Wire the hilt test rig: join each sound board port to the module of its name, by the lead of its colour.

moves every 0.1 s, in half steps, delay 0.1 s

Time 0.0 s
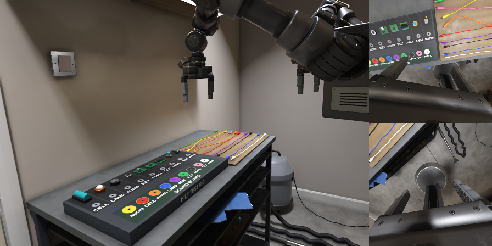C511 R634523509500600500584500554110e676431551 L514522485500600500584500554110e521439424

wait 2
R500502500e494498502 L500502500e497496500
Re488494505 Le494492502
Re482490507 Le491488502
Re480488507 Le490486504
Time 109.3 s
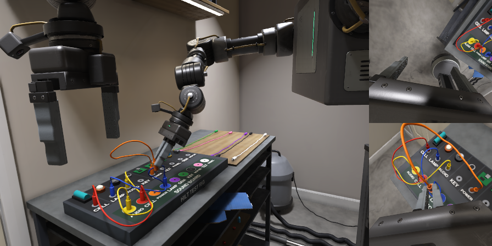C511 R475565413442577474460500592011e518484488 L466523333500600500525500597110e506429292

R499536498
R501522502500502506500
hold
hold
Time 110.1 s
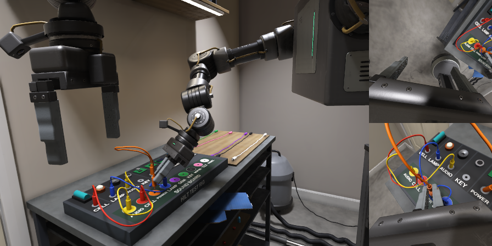C511 R475572412434571474464500593011e519490488 L466522333500600500525500597110e506429292

R500518506
R500520506
R498516504
R500516503
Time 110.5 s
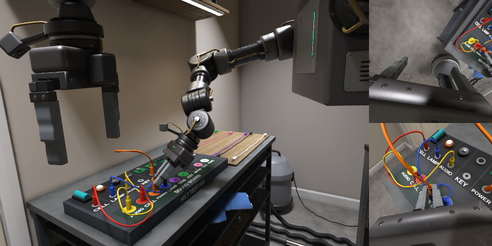C511 R475575412434571474464500593011e520492488 L466522333500600500525500597110e506429292

R501518502
R504520502
R503524503
R503530503e501510492
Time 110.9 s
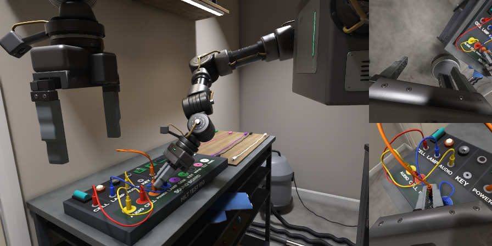C511 R475576412433569474464500593011e520493488 L466522333500600500525500597110e506429292

R504536502
R504542502
R504548502
R504546502
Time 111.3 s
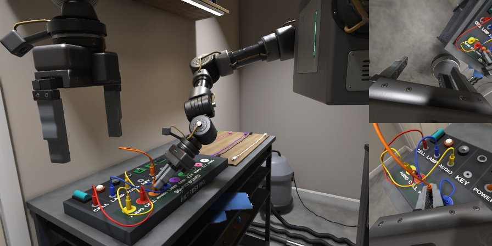C511 R475577412431567474465500594011e520494488 L467522333500600500525500597110e506429292

hold
hold
hold
hold
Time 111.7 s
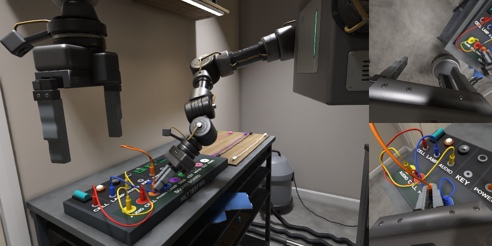C511 R475577412431567474465500594011e520495488 L467522333500600500525500597110e506429292

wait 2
R501522502
R501506502
R500498500
R500494500e497490497
R501492502e496486495
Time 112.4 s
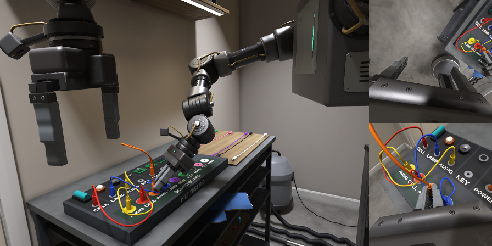C511 R475577412434571474464500593011e520494488 L466523333500600500525500597110e506429292

Re497490497
hold
hold
hold
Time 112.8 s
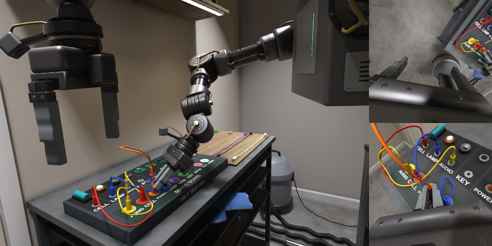C511 R475577412435571474463500593011e520493487 L466523333500600500525500597110e506429292

hold
hold
R501492502498500501511
hold
hold
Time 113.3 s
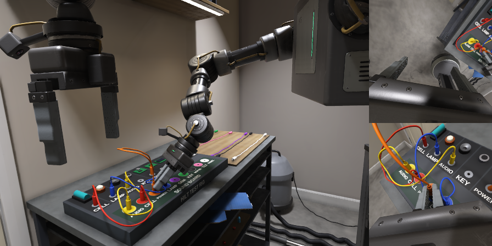C511 R474577412435571474463501593022e520492488 L466522333500600500525500597110e506429292

hold
R505496503
R514488507
R524474516
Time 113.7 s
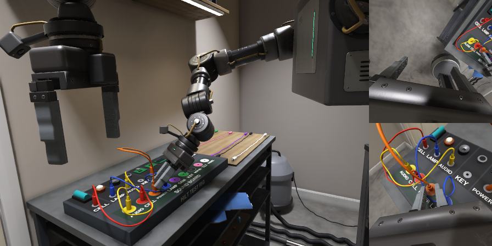C511 R476575413434571474463500593022e520492489 L466523333500600500525500597110e506429292

R536462527
R541456544505494503500
R541458560515480508500e510446555
R533464575527466513500e516442571
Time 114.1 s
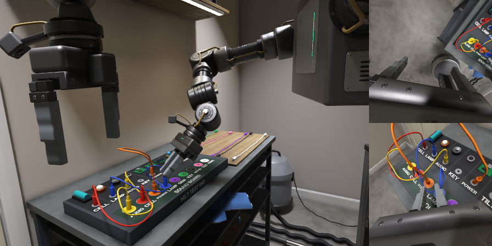C511 R483568420434570473458496591022e521486498 L466523333500600500525500597110e506429292

R526468588537452518500e537460598
R520476591541444523500e558490616
R513482595542440524500e575506620
R509488593542440527500e584514615
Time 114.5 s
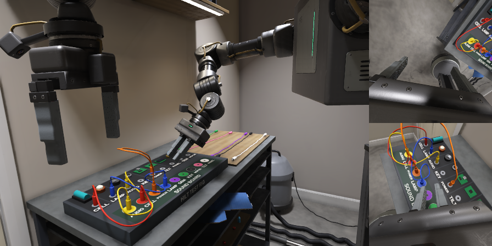C511 R488562438435569468432467566022e531481519 L466522333500600500525500597110e506429292

R503490592542440527500e585504604
R499492591543440529500e586506590
R496494590543442531500e582502577
R496500590543442531500e578500565
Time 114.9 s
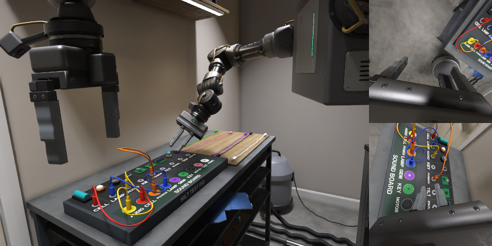C511 R488561456436567462423439521022e548482538 L466522333500600500525500597110e506429292

R494500590542442533500e577500558
R491500590540442531500e566496546
R491504587540444531500
R488504587540444534500e550492531
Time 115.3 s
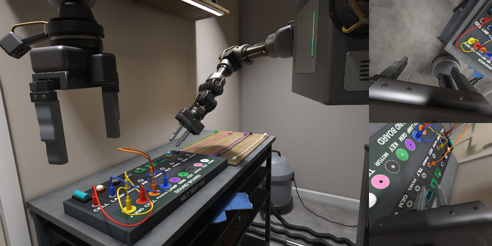C511 R486561474439565455440425474022e562481547 L466522333500600500525500597110e506429292

R490504586540444537500e549502526
R491506587540442537540
R492508586540444537540
R492508586538444538540e526500512
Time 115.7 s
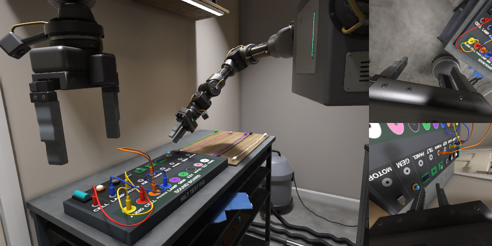C511 R485562492441563449477427436042e569480552 L466522333500600500525500597110e506429292

R493508583537446540528e521506509
R494510585537446542500e515506505
R496512581537446542500e507512502
R497516582537446542500
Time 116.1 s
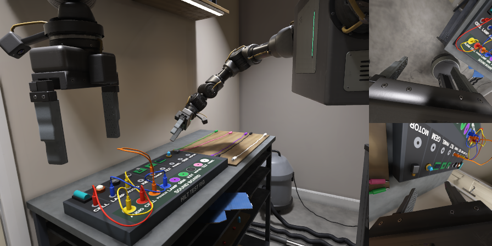C511 R483564509444561443524446419070e573481553 L466522333500600500525500597110e506429292

R496518581534446542500
R497524576534446545500e485524489
R499528567534448545500e480532486
R499530551531454542500e478536484
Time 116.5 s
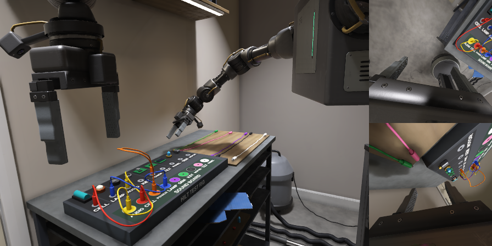C511 R483568524449558437565478427070e570486551 L466522333500600500525500597110e506429292

R499530533526460536500e476532481
R502524514515472524500
R501512504508488512500
hold
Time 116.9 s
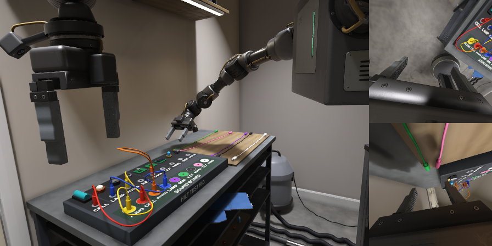C511 R483573529451557434580500441070e566491548 L466522333500600500525500597110e506429292

hold
hold
R503540500500498500460
R506576500500494500460
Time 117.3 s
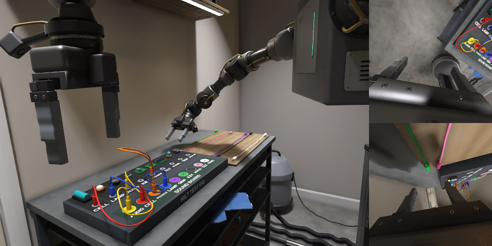C511 R483575529451557434580501441066e566493547 L466522333500600500525500597110e506429292

R504574499499494498460
R500540500
R500514500
R500506497
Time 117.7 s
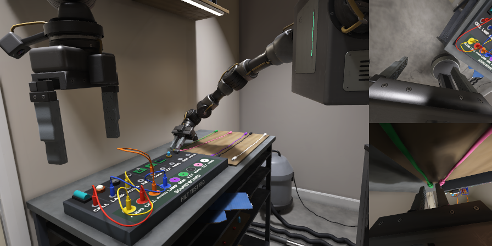C511 R484585529453557432582499443026e563503542 L466522333500600500525500597110e506429292

hold
hold
R500500500500500500474
hold
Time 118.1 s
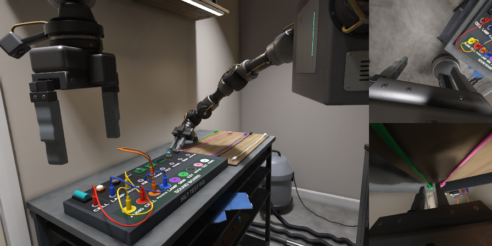C511 R484586528453557433582500443026e563503542 L466522333500600500525500597110e506429292

hold
hold
hold
hold
R500480500
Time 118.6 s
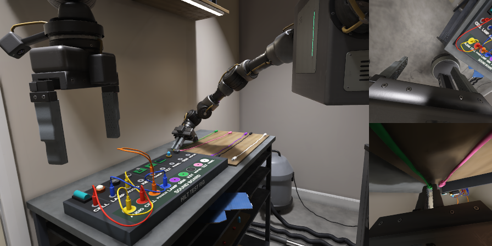C511 R484586528453557433582500443011e563503542 L466522333500600500525500597110e506429292

R500458500500502500500
R499432498496510493500
R499414496490518482500
R496396490485528473500
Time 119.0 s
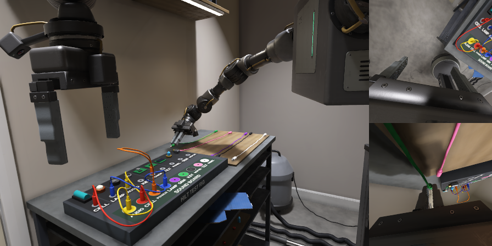C511 R483574528452558434578494437011e567491548 L466522333500600500525500597110e506429292

R495388485482534468500
R494384478480538465500
R495384473480538465500
R494386466478538466500
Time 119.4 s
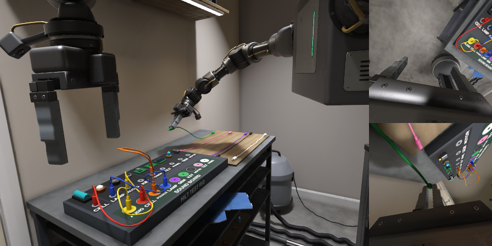C511 R482551524449561439555469423011e574474554 L466522333500600500525500597110e506429292

R494392460478538466500
R495396454478540466500e520446504
R494398450477540467500e515448503
R494400444478542469500
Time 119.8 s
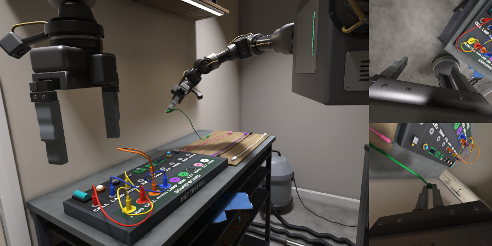C511 R481530515447564444523447418011e579463556 L466522333500600500525500597110e506429292

R493402437478542469500
R492406433477542470500
R489410430477540470500
R486416425477542470500
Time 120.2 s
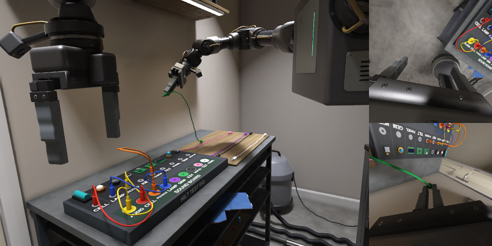C511 R480511502445567450487434426011e578455554 L466522333500600500525500597110e506429292

R482420418475542471500e461446473
R478428413475544471500
R474436409475544471500
R466448403476544473500
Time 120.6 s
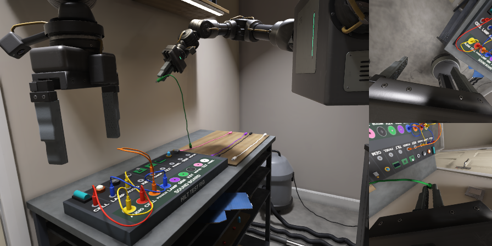C511 R475496485445570455454429447011e569445548 L466522333500600500525500597110e506429292

R460464399475544474500
R455484399475544474500
R453504397475546474500e415478426
R459532401475546477500e416494425
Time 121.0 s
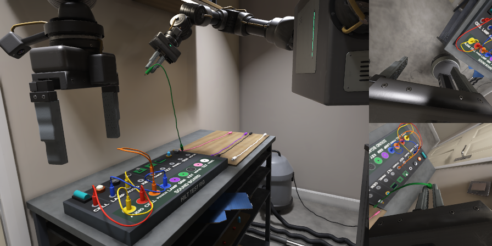C511 R467492465444573460430433477011e552439534 L466522333500600500525500597110e506429292

R467558410475546477500
R476582423475546477500
R483596438475546477500
R491606450476546478500
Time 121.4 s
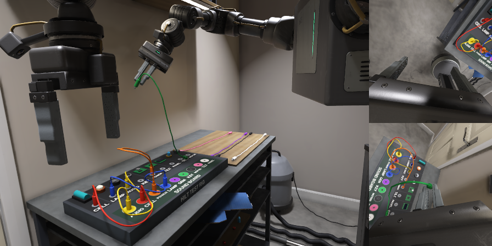C511 R461507449444575465418445512011e537445522 L466523333500600500525500597110e506429292

R497612457475546480500e453568461
R501616465475548480500
R502616469476548481500
R503618473476548481500
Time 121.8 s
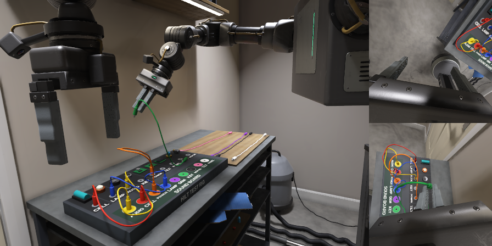C511 R460529441444577470421461547011e529460514 L466522333500600500525500597110e506429292

R502618475476548481500e473588465
R501616480476548481500e481584466
R503616482474546483500e489590469
R504608486476548484500e496592474
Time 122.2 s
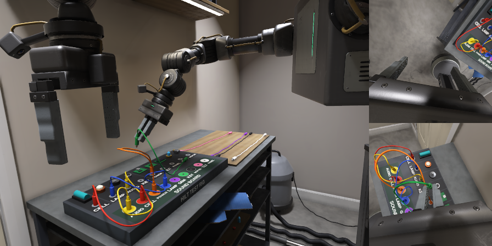C511 R461553437445580475438481576011e524478508 L466522333500600500525500597110e506429292

R504598489476548484500e500584476
R503574495480540486500e502562477
R505558496484530490500
R500532497490518495500
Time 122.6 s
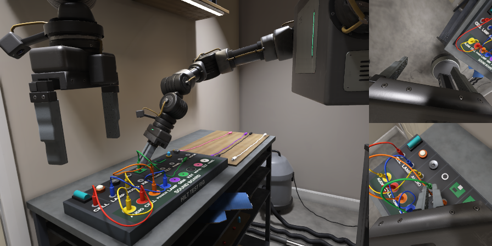C511 R461570435447582478461499592011e525492503 L466522333500600500525500597110e506429292

R500516500
hold
hold
hold
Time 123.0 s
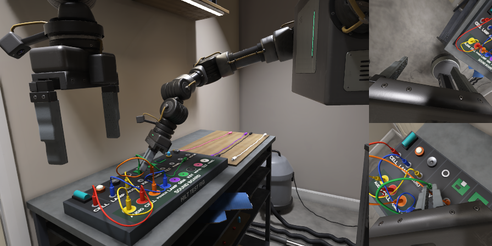C511 R461572435447582479464501593011e525494503 L466522333500600500525500597110e506429292

hold
R501508502
R503516503
R503518503
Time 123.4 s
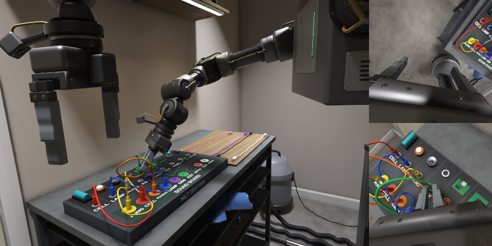C511 R461573435447582479464500593011e525495503 L466522333500600500525500597110e506429292

R501514502
R500514500
R500516500
R501518502
